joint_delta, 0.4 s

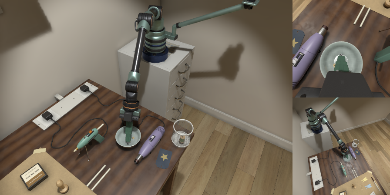R joints -23 71 55 26 0, 609 257 775, 44 18 -88, 39 -92 0, 0. Camera 952 594 1498, -58 -41 -71, -57 82 0

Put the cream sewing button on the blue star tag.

R499491506506500527
